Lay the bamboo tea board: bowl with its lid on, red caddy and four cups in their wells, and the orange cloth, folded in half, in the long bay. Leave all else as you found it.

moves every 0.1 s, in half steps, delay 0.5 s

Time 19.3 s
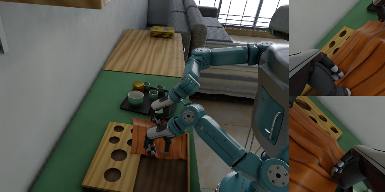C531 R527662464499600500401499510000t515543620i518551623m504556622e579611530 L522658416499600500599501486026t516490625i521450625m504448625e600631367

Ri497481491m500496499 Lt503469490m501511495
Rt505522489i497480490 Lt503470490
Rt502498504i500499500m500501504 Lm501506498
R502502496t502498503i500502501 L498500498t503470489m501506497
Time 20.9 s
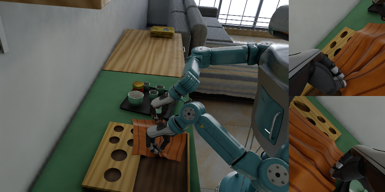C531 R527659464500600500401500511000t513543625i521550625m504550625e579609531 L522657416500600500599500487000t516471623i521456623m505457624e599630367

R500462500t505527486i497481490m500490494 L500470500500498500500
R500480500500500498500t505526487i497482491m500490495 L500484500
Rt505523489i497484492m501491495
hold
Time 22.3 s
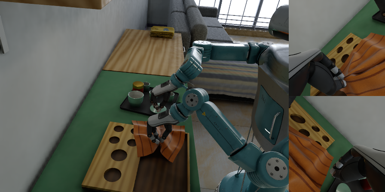C531 R527644464500600500401500511000t512547623i519551625m504551625e578601531 L522644416500600500599500489000t516471623i521456623m505457624e596625368

Rt507520491i501485493
Ri502484493m501490495
Rt507519492i501486494m501491495
Rt504514494i497491496m501492496
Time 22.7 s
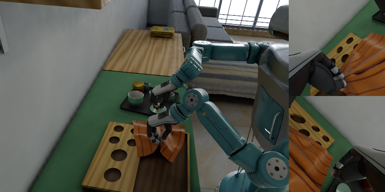C531 R527644464500600500401500511000t511547623i518550625m504552626e578601531 L522644416500600500599500489000t516471623i521456623m505457624e596625368

Rt504512495i497492496m501493496
Ri497492496
hold
Rt505515493i499490495m501492496
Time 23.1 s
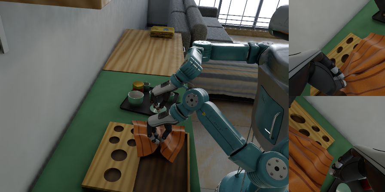C531 R527644464500600500401500511000t513549622i523547624m503551626e578601531 L522644416500600500599500489000t516471623i521456623m505457624e596625368

Rt505516493i498489495
Rm501491496
Rt505517492i498489494m501491495
Rt506514494i501490495m501491495
Rt507512495i502492496m502491495
Rt508516492i501489495m502490494
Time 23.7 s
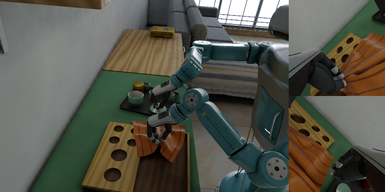C531 R527644464500600500401500511000t513549622i522547624m503552626e578601531 L522644416500600500599500489000t516471623i521456623m505457624e596625368

Rt507518492i499489495
Rt506520490i498487494m501489494
Ri497488494
Rt504515493i496493497m501491496
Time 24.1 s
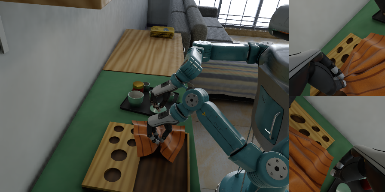C531 R527644464500600500401500511000t510549622i519547624m503553626e578601531 L522644416500600500599500489000t516471623i521456623m505457624e596625368

Rt504513494
Rt504511495i498493496m502492496
Rt502495502i498503501m502498499
Rm501498499
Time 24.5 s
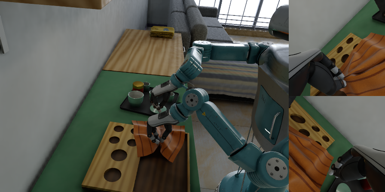C531 R527644464500600500401500511000t514552621i523544623m503552626e578601531 L522644416500600500599500489000t516471623i521456623m505457624e596625368

Rt504513494i498491496m501491496
Rt505515493i498489494m501490495
Rt505513494i499491495m501491495
Rt505511495i499493496m501492496
Rt506515493i499490495m501490495
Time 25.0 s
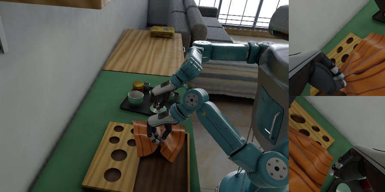C531 R527644464500600500401500511000t513551622i522546624m503552626e578601531 L522644416500600500599500489000t516471623i521456623m505457624e596625368

Rt505517492i498490495m502490495
Rt505516492
Rt505514493i499491496m502491495
Rt505515493m501490495
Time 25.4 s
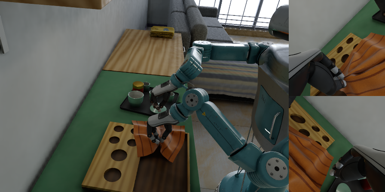C531 R527644464500600500401500511000t512551622i521545623m503552626e578601531 L522644416500600500599500489000t516471623i521456623m505457624e596625368

hold
Rt503512494i496495497m501491495
Rt503511495i496496498m501492496
Ri496495498
Rt504514493i497491496m501490495
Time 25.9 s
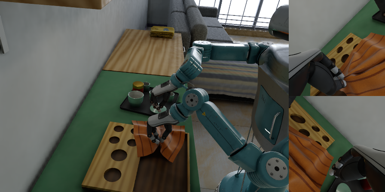C531 R527644464500600500401500511000t514552621i523544623m504552626e578601531 L522644416500600500599500489000t516471623i521456623m505457624e596625368

Rt504512494i498491495m500491495
Rt504509496i499493497m500492496
Rt504511495i498493496m501491496
R500500498t504511495m501492496 L500500498
R501500490t503497500i499503500m500503499 L499502490
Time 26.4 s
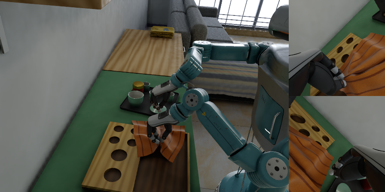C531 R527644464500600500401500511000t513552621i522546624m504552626e578601531 L522644416500600500599500489000t516471623i521456623m505457624e596625368

R499500480t504479503i502526503m500520500 L497502482
R499500476t502460504i502538503m500526501 L497504478
R502500474t502461505m501524501 L497504476
R500500474t502471501i500522500m501515499 L497504476
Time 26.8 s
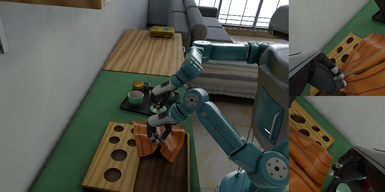C531 R527644464500600500401500511000t513552621i522545624m503552626e578601531 L522644416500600500599500489000t516471623i521456623m505457624e596625368

R500502474m501508499 L497504478
R500502474m501505499 L497504476
R499500476 L499504476
R500500474 L499504478
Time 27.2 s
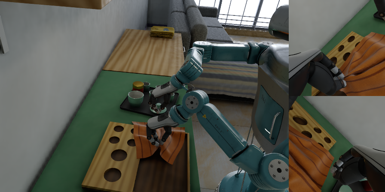C531 R527644461500600500401500511012t513538623i521563626m503568626e577601527 L522645413500600500599500489000t516471623i521456623m505457624e597625366

R500500474 L497504478
R502500474 L497504476
R501500476 L497504476
R499502476 L497504476
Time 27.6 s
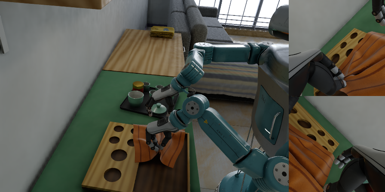C531 R527645455500600500401500511059t515510624i521584626m504584626e577601521 L521646407500600500599500489000t516471623i521456623m505457624e599625364

R500502474 L497504476
R500500474e504488474 L497504478
R500500474e506484474 L497502478
R499500476 L497502478
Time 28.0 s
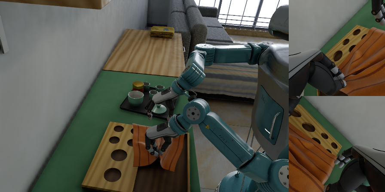C531 R527645449500600500401500511060t515509624i521585626m504585625e578600516 L521647402500600500599500489000t516471623i521456623m505457624e601625361

R501500480 L499502480
R501500486 L501504488
hold
L500500500
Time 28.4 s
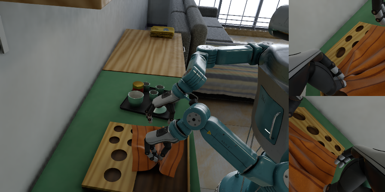C531 R527645444500600500401500511060t515509624i521585626m504585625e579599510 L520648397500600500599500489000t516471623i521456623m505457624e602625359

hold
R500504502t500503500i500499500m500497500
R504520504i500497500
R506536504i500500499m500499500
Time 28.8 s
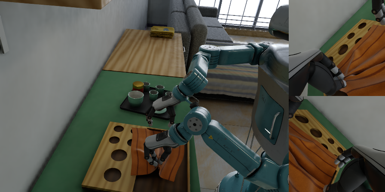C531 R527645440500600500401500511060t515509624i521585626m504585625e580598505 L520648393500600500599500489000t516471623i521456623m505457624e604625357

R504544502t501507500i500497500m500499500
R502546502t500501500
R500542502500502500500t500504500i500496500m500497500
R500532502t500498500i500499500m500499500
R500516500t500498500
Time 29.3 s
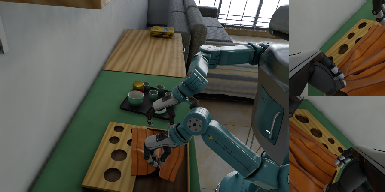C531 R527647440500600500401500511057t515511624i521584626m504583625e580599506 L520648393500600500599500489000t516471623i521456623m505457624e604625357

hold
hold
hold
hold
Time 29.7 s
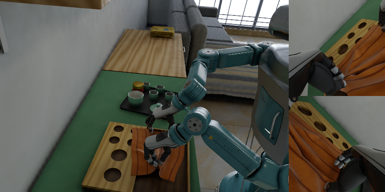C531 R528656441500600500401500511052t515514624i521581626m504582625e580604506 L520648393500600500599500489000t516471623i521456623m505457624e604625357

hold
R500502500
R500506500
R500508500
R502510500500500500500
Ri500501500
R500508500m500501500
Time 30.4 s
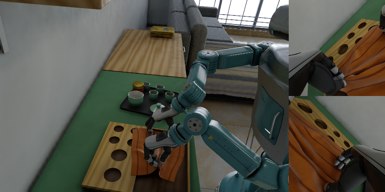C531 R528658441500600500401500511053t515513624i521581626m504581625e580605506 L520648393500600500599500489000t516471623i521456623m505457624e604625357

R500508500502500500500
Rt500501500i500499499m499500500
R500508500500500500500t500505500i500495500m500496500
hold
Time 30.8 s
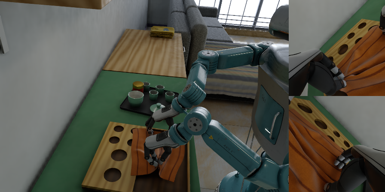C531 R528658441500600500401500512053t515513624i521581626m504581625e580605506 L520648393500600500599500489000t516471623i521456623m505457624e604625357

Ri500495500m500495500
Rt501505500i500495500m500496500
R500508500500500498500i500495500m500496500
Ri500495500m500496500
Rt500505500i500495500m500496500
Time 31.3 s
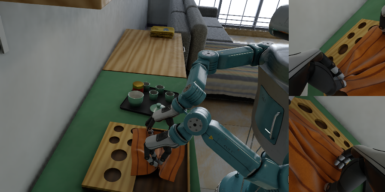C531 R528658440500600500401500512052t515513624i521580625m504581625e580605506 L520648393500600500599500489000t516471623i521456623m505457624e604625357

Rt500504500i500495500m500496500
Rt500505500i500495500m500496500
Rt500505500i500495500m500496501
Rt500505500i500495500m500496501
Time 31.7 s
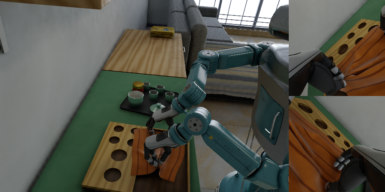C531 R528658440500600500401500512044t515516624i521574625m504575625e580605506 L520648393500600500599500489000t516471623i521456623m505457624e604625357

Rt500505500i500495500m500496500
Rt500505500i500494500m500495500
Rt500505500i500494500m500495500
Rt500506500i500494500m500495500
